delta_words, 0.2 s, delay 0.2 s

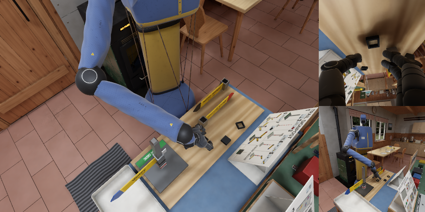R 160 1076 443, 41 83 37, -51 -13 85, 57, tips 0 -40 177, 15 39 178, -15 39 179. Base. Camera 1922, -8 85 52, 100 10 0

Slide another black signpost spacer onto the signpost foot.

R right 5 down 25 away 14 tipaway 1 cw 1 tipright 1 open 1t500499500i500500500m500500500 B500500500
